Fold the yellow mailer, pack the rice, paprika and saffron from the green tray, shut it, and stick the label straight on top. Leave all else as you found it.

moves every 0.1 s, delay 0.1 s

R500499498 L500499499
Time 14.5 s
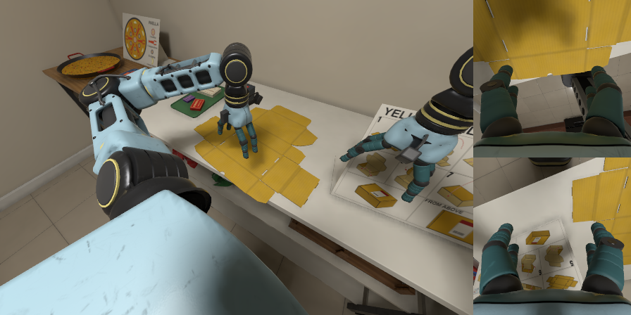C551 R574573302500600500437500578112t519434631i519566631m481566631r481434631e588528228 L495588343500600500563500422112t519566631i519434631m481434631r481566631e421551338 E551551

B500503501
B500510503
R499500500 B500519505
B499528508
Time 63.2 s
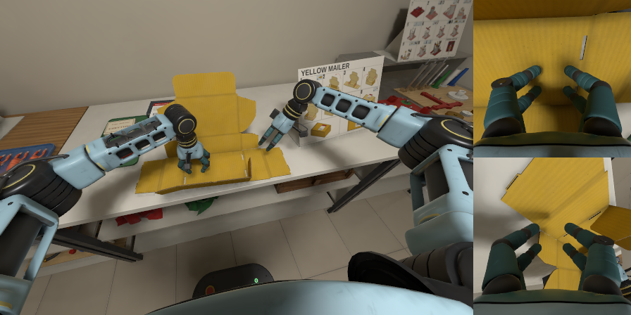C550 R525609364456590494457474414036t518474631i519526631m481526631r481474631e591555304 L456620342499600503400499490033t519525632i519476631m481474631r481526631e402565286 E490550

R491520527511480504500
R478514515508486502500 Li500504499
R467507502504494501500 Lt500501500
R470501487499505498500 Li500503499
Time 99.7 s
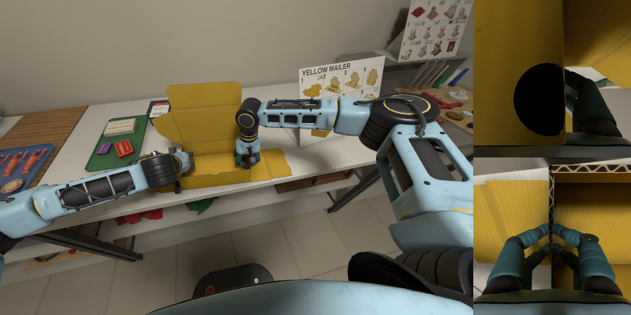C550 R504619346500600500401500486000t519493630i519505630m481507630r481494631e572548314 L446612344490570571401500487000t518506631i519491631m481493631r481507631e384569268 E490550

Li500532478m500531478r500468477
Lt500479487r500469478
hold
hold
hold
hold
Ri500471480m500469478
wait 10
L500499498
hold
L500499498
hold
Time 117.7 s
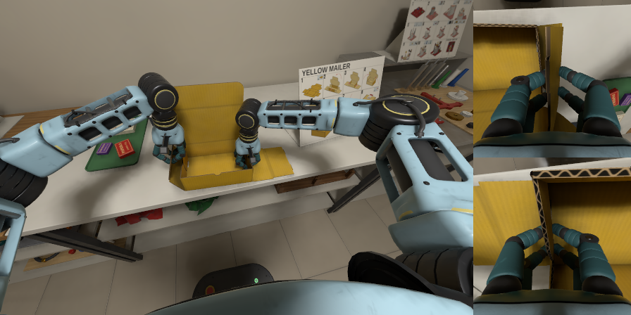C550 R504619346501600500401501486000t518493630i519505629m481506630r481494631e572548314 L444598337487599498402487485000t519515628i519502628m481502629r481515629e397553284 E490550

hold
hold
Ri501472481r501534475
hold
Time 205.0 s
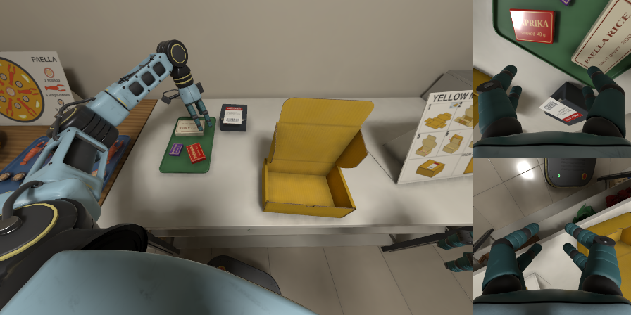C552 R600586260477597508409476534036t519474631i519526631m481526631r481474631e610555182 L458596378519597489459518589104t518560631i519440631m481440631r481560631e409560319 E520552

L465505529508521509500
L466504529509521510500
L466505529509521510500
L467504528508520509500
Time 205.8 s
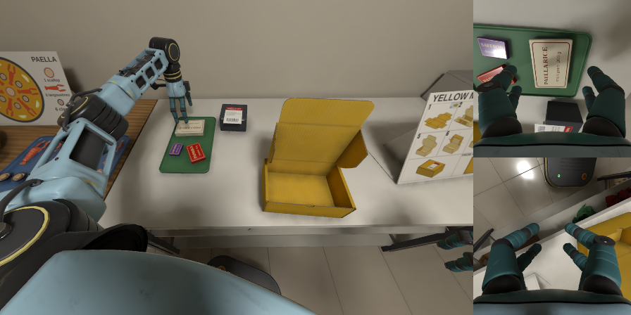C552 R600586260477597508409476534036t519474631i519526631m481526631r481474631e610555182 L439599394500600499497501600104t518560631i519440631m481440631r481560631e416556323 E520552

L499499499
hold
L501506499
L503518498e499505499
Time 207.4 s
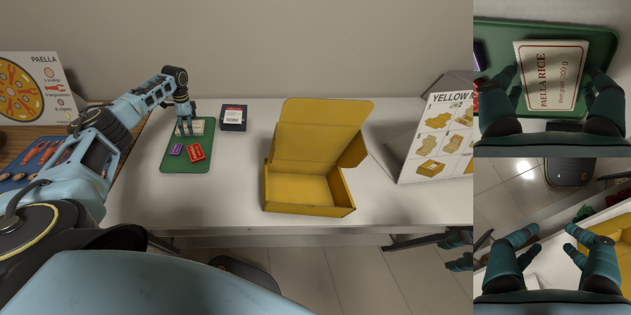C552 R600586260477597508409476534036t519474631i519526631m481526631r481474631e610555182 L441619394500600500496500600104t518560631i519440631m481440631r481560631e416563321 E520552

Lt500488500i500512500m500512500r500489500
hold
L500499499t500489500i500511500m500511500r500489500
Lt500500501i500503501m500502501r500498501
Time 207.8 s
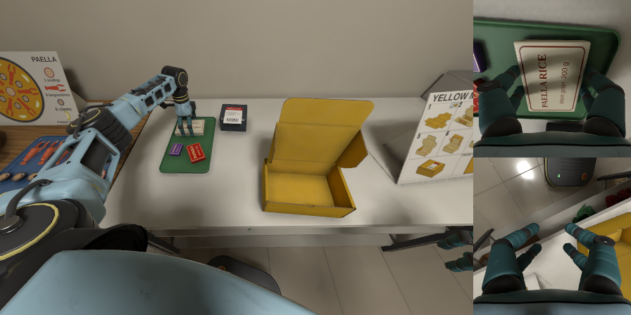C552 R600586260477597508409476534036t519474631i519526631m481526631r481474631e610555182 L441619394500600500496500600087t518551631i519448631m481448631r481552631e416563321 E520552

Lt500494501i500513502m500512502r500489502
Lt500486501i500524501m500524501r500477501
Lt500482501i500528500m500528500r500473500
Lt500483500
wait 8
L500488499
L500474499
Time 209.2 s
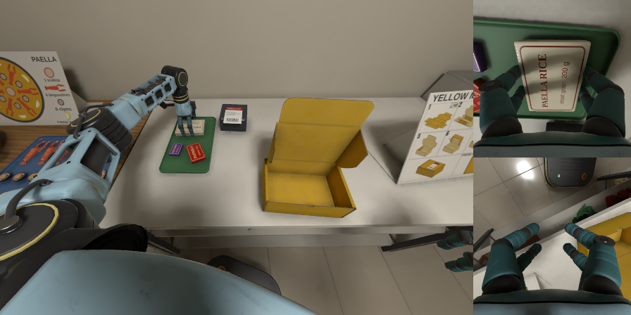C552 R600586260477597508409476534036t519474631i519526631m481526631r481474631e610555182 L441619394500600500496500600084t518550632i519450632m481450632r481550632e416563321 E520552

L499455499
L500442498
L501437495500499500500
L504441488500497500500
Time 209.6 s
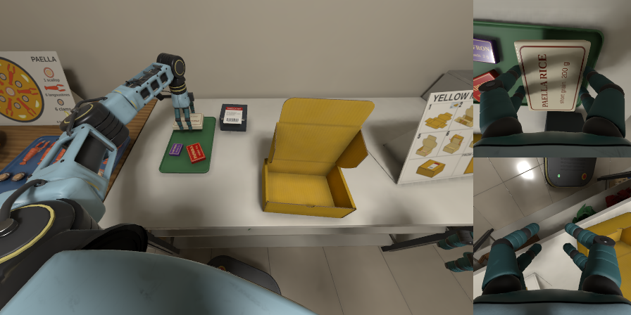C552 R600586260477597508409476534036t519474631i519526631m481526631r481474631e610555182 L441607394500600500496500600084t518550631i519450632m481450632r481550632e415559322 E520552

L512459472500491500500e483489493
L520478454500485500500
L525493440499481500500
L527499434499479499500
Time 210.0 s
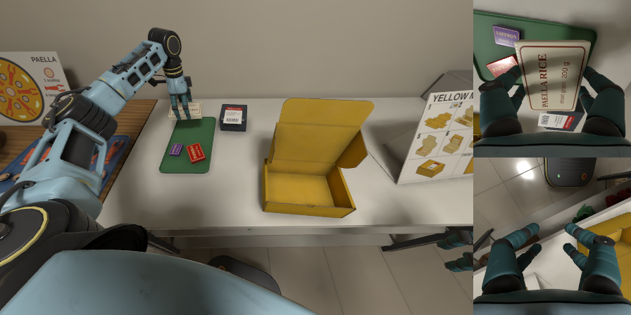C552 R600586260477597508409476534036t519474631i519526631m481526631r481474631e610555182 L445592384499600501484499599084t518550631i519450632m481450632r481550632e406555318 E520552

L528500433498479499500
L528500434498479499500
L529500434498479499500
L529501434498478499500
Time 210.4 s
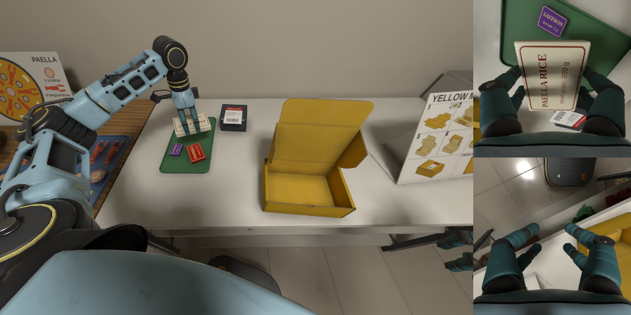C552 R600586260477597508409476534036t519474631i519526631m481526631r481474631e610555182 L454592365499600502464498593084t518550631i519450632m481450632r481550632e400557314 E520552

L529501433498478499500
L528501434498478499500e498500498
L528500434498479500500e502499502
L528500434496479501500
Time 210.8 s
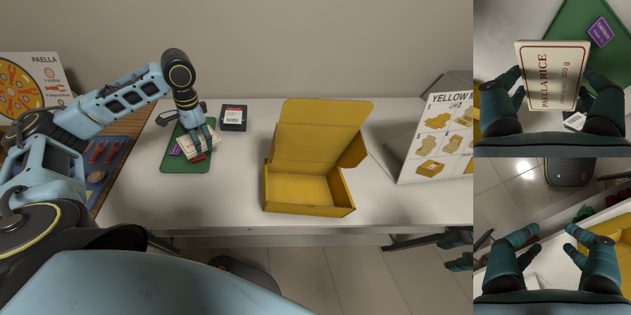C551 R600586260477597508409476534036t519474631i519526631m481526631r481474631e610555182 L464592343500600501441499581084t518550631i519450632m481450632r481550632e397558311 E520552

L527500437493480503500e519499514
L526500441490481506500e525493519
L526500445489482509500e530484522
L525500446489482511500e538481523
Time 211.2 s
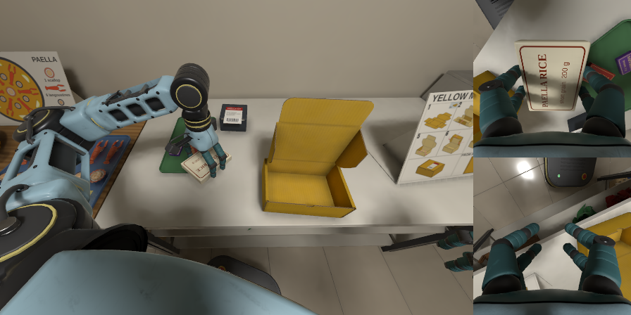C551 R600585260477597508409476534036t519474631i519526631m481526631r481474631e610555182 L473592321496600496423500564084t518550631i519450632m481450632r481550632e402557315 E520552

L527500448491482512500e543478523
Re500497500 L530500452495482512500e549482522
L539499466500481506500e552485518
L549498480506481499500
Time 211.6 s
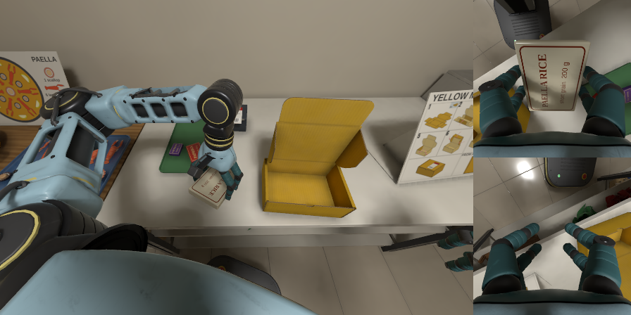C551 R600586260477597508409476534036t519474631i519526631m481526631r481474631e610555182 L482592304485598484412494547084t518550631i519450632m481450632r481550632e415550323 E520552

L557498491509480493500
L560497495511480491500
L561498496511481490500
L561498496511482490500
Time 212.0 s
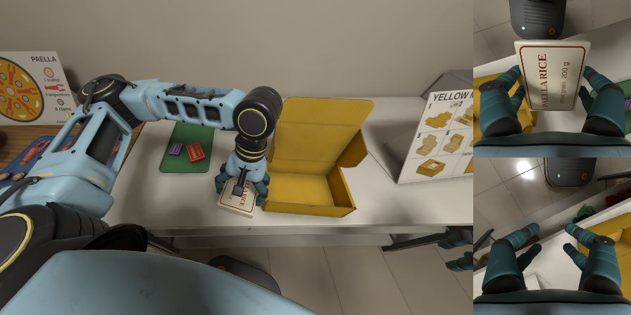C551 R600585260477597508409476534036t519474631i519526631m481526631r481474631e610554182 L500592299490599490403493525084t518550631i519450632m481450632r481550632e433546327 E520552

L564499499508488492500
L567500502
L569501504e560494488
L566501504501499498500e558495484
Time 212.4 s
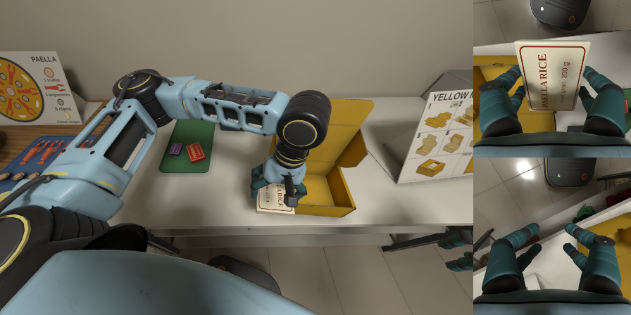C551 R600585260477597508409476534036t519474631i519526631m481526631r481474631e610554182 L522591299499600499400499509084t518550631i519450632m481450632r481550632e451544327 E520552

L546500503
L524500501
L507499500
hold
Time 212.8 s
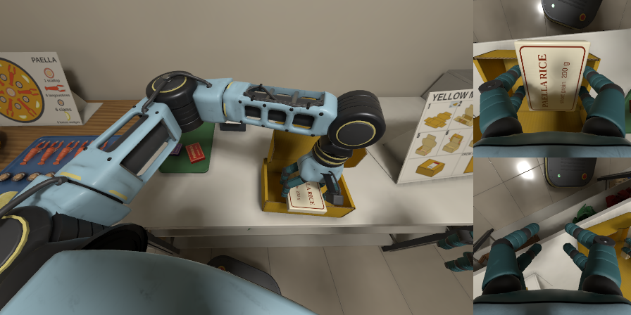C551 R600586260477597508409476534036t519474631i519526631m481526631r481474631e609554182 L539592301499600500400499508084t518550631i519450632m481450632r481550632e465543322 E520552

hold
hold
L508499514
L515500529500501500500
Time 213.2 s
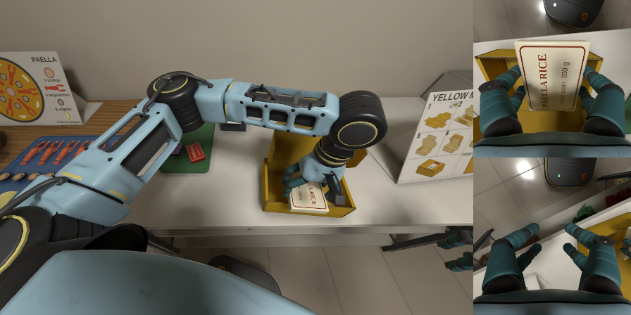C551 R600585260477597508409476534036t519474631i519526631m481526631r481474631e610554182 L540592301500600500400500508084t518550631i519450632m481450632r481550632e466543322 E520552

L518503537
L516508534
L510517522
L504526511
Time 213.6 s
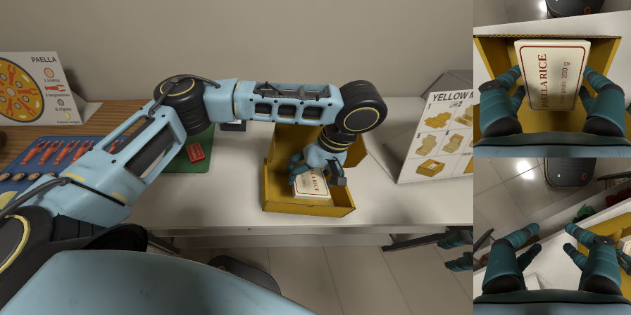C551 R600586260477597508409476534036t519474631i519526631m481526631r481474631e609554182 L545593311499600499400500509084t518550631i519450632m481450632r481550632e469545321 E520552

L500537503
L499543500e501519500
L499545499e502520499
L499541499e500516499
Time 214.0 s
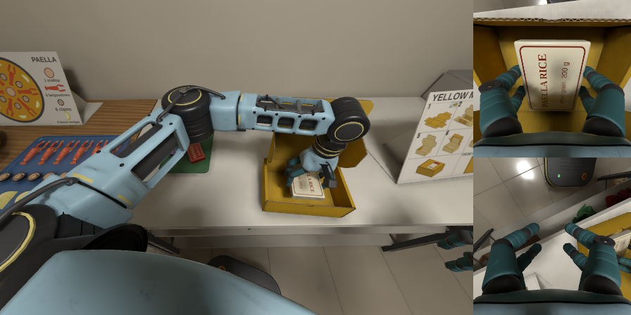C551 R600585260477597509409476534036t519474631i519526631m481526631r481474631e610554182 L547605314500600500400500509084t518550631i519450632m481450632r481550632e470550321 E520552

L499532499
L498523499
L498512499
hold
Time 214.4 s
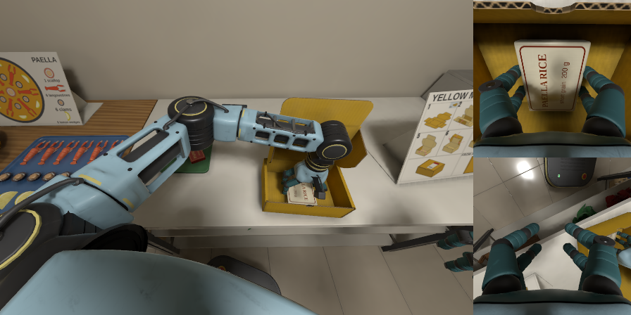C551 R600586260477597508409476534036t519474631i519526631m481526631r481474631e609554182 L546618314500600500400500509084t518550631i519450632m481450632r481550632e470556320 E520552

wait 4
R498499500
hold
hold
hold
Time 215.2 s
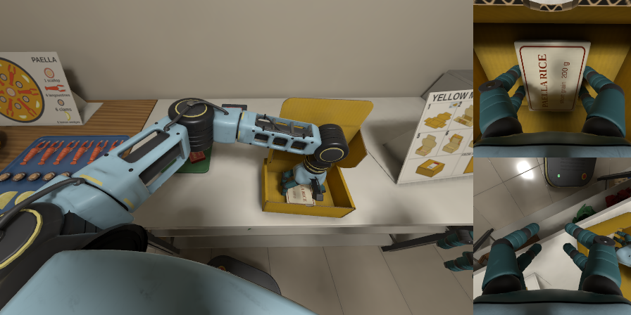C551 R600586260477597509409476534036t519474631i519526631m481526631r481474631e610554182 L547619314500600500400500509086t518551631i519448632m481449632r481552632e470556320 E520552

L499500500t500491501i500513501m500513501r500487501
Lt500499500i500499500m500501500r500501500
Lt500502500i500498500m500498500r500502500
Lt500504500i500496500m500496500r500504500
Lt500507500i500494500m500494500r500506500
Lt500507500i500494500m500493500r500507500
Lm500496499r500504499
hold
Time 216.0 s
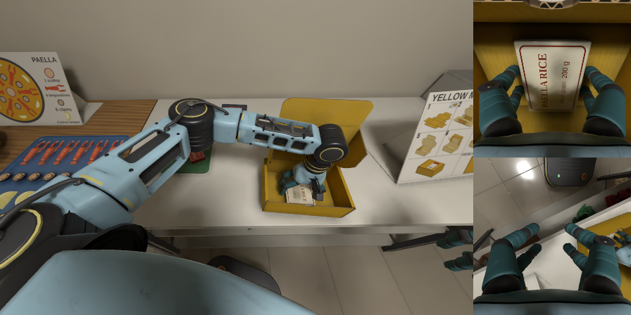C551 R600586260477597508409476534036t519474631i519526631m481526631r481474631e610554182 L546619314500600500400500509098t518558631i519443632m481443632r481557632e470556320 E520552

Li500499499
Lt500499500m500499500
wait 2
L499489499
L499471498
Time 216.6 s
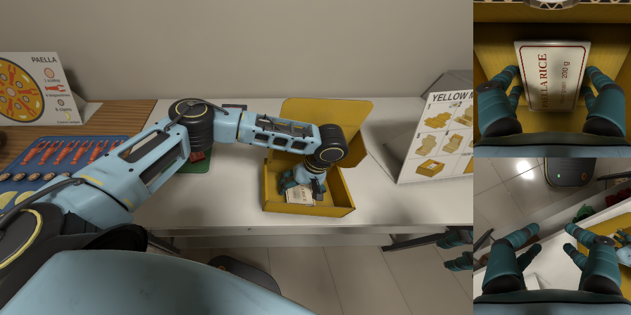C551 R600586260477597508409476534036t519474631i519526631m481526631r481474631e610554182 L546619314500600500400500509101t518559631i519441631m481441631r481559631e470556320 E520552

L499455497
L498447497
L494448489
L488454476e496476501
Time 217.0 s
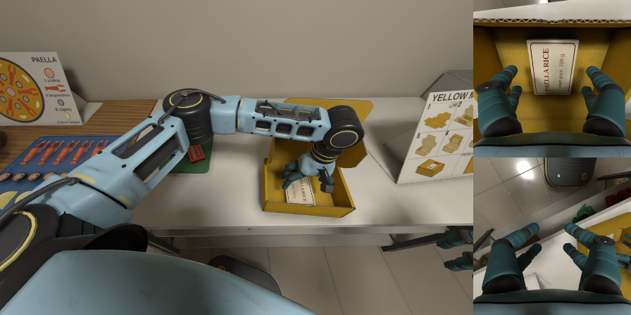C551 R600586260477597508409476534036t519474631i519526631m481526631r481474631e610554182 L546605313500600500400500509101t518559631i519441631m481441631r481559631e470551321 E520552

L476464470t500489500i500513500m500511500r500488500e487483505
L461476474500497501500e472488510
L446487485499495501500t500489500i500512500m500511500r500488500e458495514
L437495495499493501500t500496500i500505500m500509500r500496500
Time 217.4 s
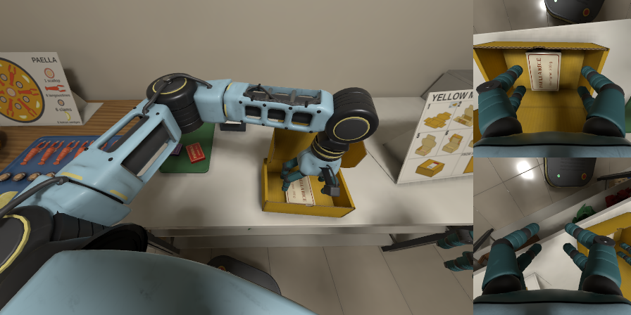C551 R600586260477597509409476534036t519474631i519526631m481526631r481474631e609554182 L538593305501600501400501508082t518549631i519451631m481449632r481550631e465544323 E520552

L432498501499492501500t500496500i500504500m500504500r500496500
L431500503499491501500m500504500
L430501503499491502500t500496500i500508500m500505500r500492500
L430501503499492502500t500499500i500501500m500502500r500498500
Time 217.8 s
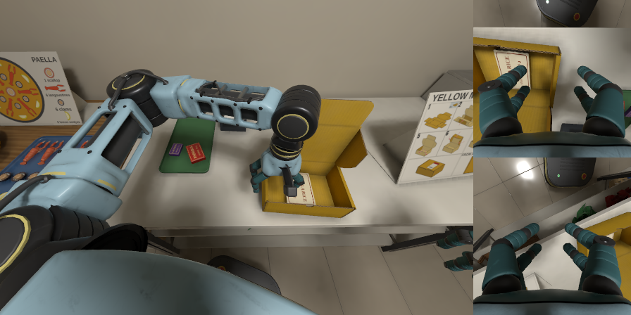C551 R600586260477597509409476534036t519474631i519526631m481526631r481474631e610554182 L513592305501600500400501497072t518544631i519456631m481456631r481544631e440545327 E520552

L432501508498492503500t500494500i500509500m500508500r500491500e434502491
L436502515496491504500t500501500i500498500m500499500r500502500
L442503526496491505500
L448505538498490503500
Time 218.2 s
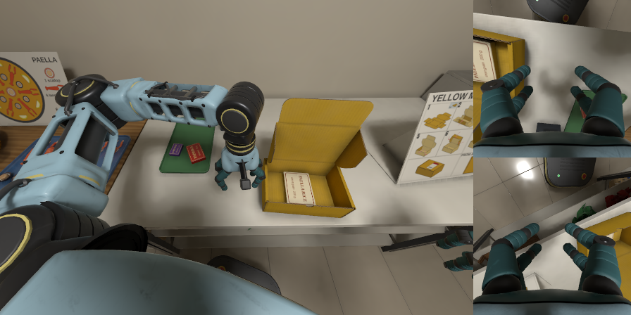C551 R600586260477597509409476534036t519474631i519526631m481526631r481474631e610555182 L494593309499600498401499489066t518542631i519460631m481459632r481540631e422546325 E520552

L453506546500490502500
L455507550501490501500
L455507552501490500500
L455507553502490500500
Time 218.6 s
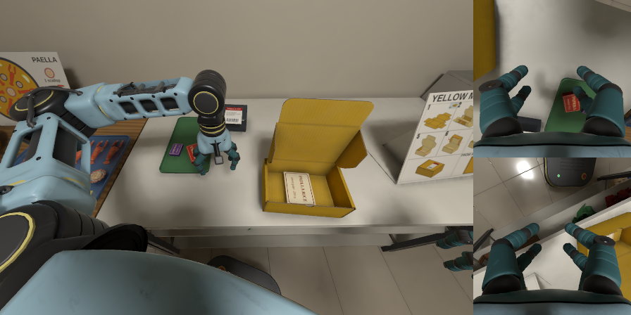C551 R600586260477597509409476534036t519474631i519526631m481526631r481474631e610554182 L477595326498600497403498476071t518544631i519457631m481456632r481544631e402549316 E520552

L455507553502490500500
L456507553502490500500
L456507553502490500500
L456507553502490499500
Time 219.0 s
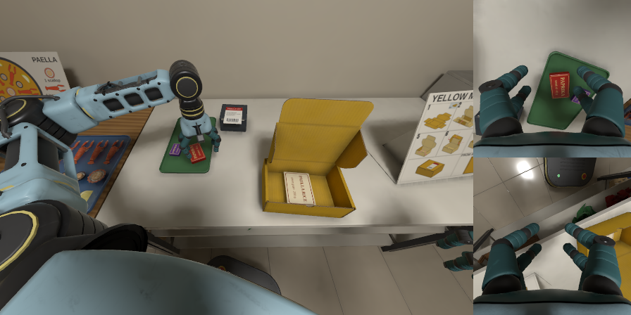C551 R600586260477597509409476534036t519474631i519526631m481526631r481474631e610554182 L462597345500600498406499465071t518544631i519457631m481456632r481544631e395550310 E520552

L462506543502492500500
L476504526502495500500e495498497
Re501503502
hold
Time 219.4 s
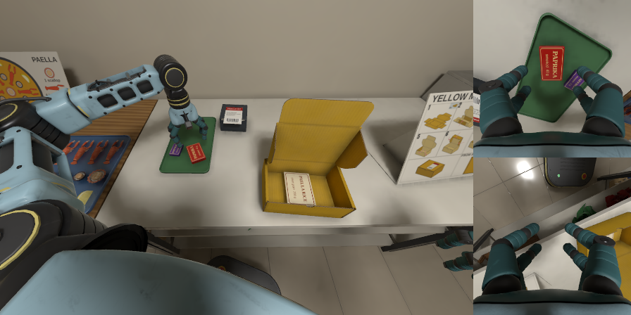C551 R600586260477597508409476534036t519474631i519526631m481526631r481474631e610555182 L453599356500600499409500458071t518544631i519457631m481456632r481544631e393550308 E520552

L499500500
hold
hold
hold
L499513499
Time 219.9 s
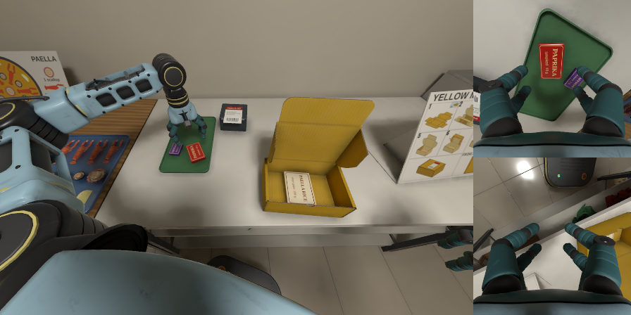C551 R600585260477597508409476534036t519474631i519526631m481526631r481474631e610555182 L453598356500600500409500458071t518544631i519457631m481456632r481544631e393550308 E520552

L499525499e499501500
L499534498e499503499
L499534498e499504499
L499531498e500509499
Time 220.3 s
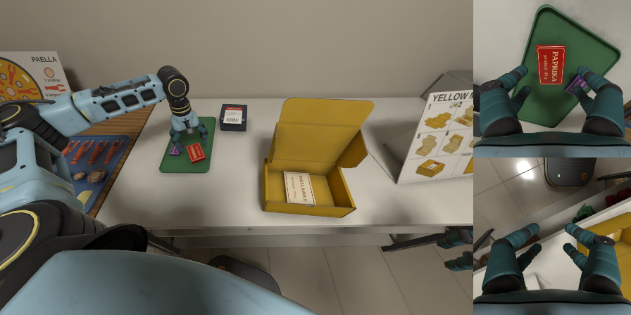C551 R600585260477597508409476534036t519474631i519526631m481526631r481474631e610555182 L453608356500600500409500458072t518544631i519457631m481456632r481544631e393551308 E520552

L499526499e500507500
L499520499
L499516499
L500512499
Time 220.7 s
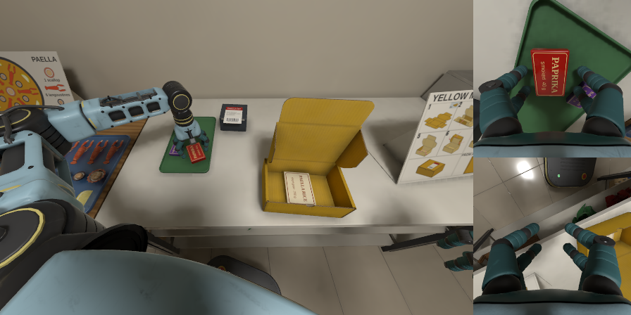C551 R600585260477597508409476534036t519474631i519526631m481526631r481474631e610555182 L453616356500600500409500458072t518544631i519457631m481456632r481544631e393553308 E520552

L500511499t500495500i500506500m500505500r500495500
Lt500489500i500512500m500511500r500488500
L501504500t500489500i500512500
Lt500499500i500502500m500501500r500498500
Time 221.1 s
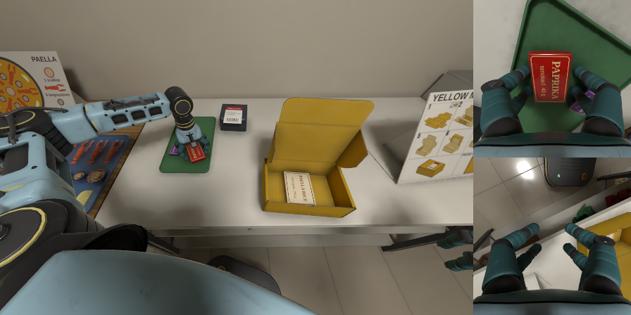C551 R600585260477597508409476534036t519474631i519526631m481526631r481474631e610555182 L453619356500600500409500458058t518538632i519463631m481462632r481538631e393554308 E520552

L502500501t500493498i500512498m500511498r500489498
Lt500486497i500522495m500521495r500479495
Lt500481496i500528493m500528493r500472493
hold
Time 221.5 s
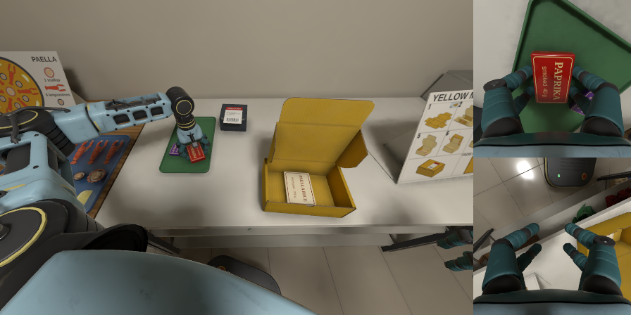C551 R600585260477597508409476534036t519474631i519526631m481526631r481474631e610555182 L453619356500600500409500458052t518535631i519466631m481465631r481534631e394554309 E520552

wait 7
R500500498
hold
hold
hold
L499488499
L499475499
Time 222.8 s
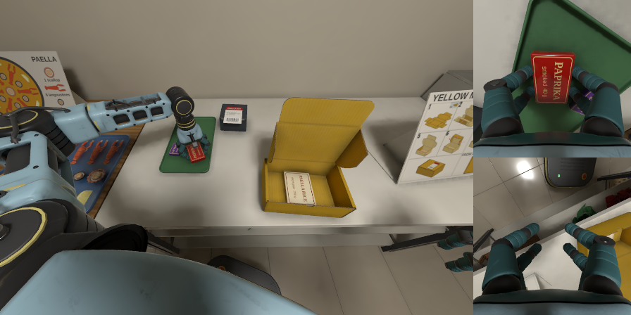C551 R600585260477597508409476534036t519474631i519526631m481526631r481474631e610555182 L453619356500600500409500458052t518534631i519466631m481466631r481534631e394554309 E520552

L500458499
L500446499
L501439498
L503440493500501500500
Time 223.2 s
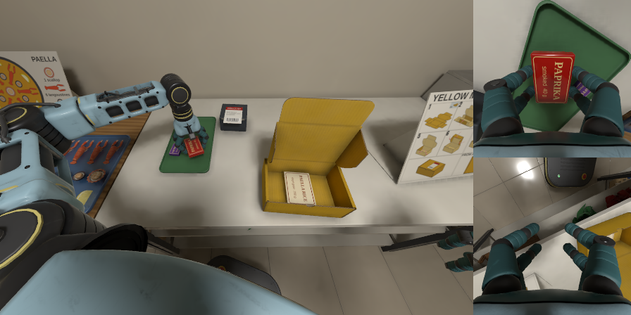C551 R600585260477597508409476534036t519474631i519526631m481526631r481474631e610555182 L453607356500600500409500458052t518534631i519466631m481466631r481534631e393552308 E520552

L513458477500505500500
L523478460500509501500
L531493448499512501500e502495502
L533499442499513500500
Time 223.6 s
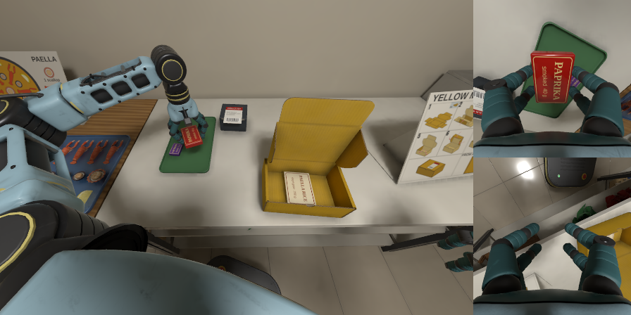C551 R600585260477597508409476534036t519474631i519526631m481526631r481474631e610555182 L458592348500600501407500464052t518534631i519466631m481466631r481534631e393548309 E520552

L534500441498513500500
L534501440497513501500
L535501440494513502500
L535501441491513504500
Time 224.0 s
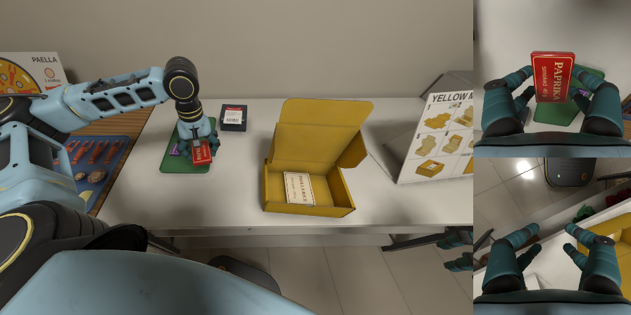C551 R600586260477597508409476534036t519474631i519526631m481526631r481474631e610555182 L468592331499600500403499477052t518534631i519466631m481466631r481534631e396548311 E520552

L535501441489513507500e544497529
Re501502502 L537501444489513508500e552494530
L545500457494512504500e559494527
L554499473500510499500
